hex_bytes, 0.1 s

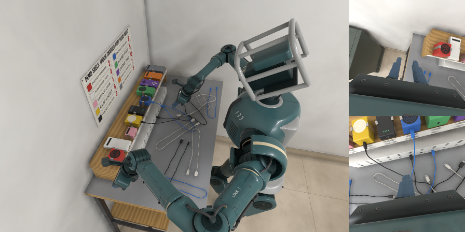R -9 886 973, -50 86 11, 21 0 98, 0. L -224 781 432, -50 86 12, 23 0 97, 30. Base. Camera 1060, -1 71 71, 100 1 0

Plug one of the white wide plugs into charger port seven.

78C9138268447F679DFEE800800800800800800BA3800800800
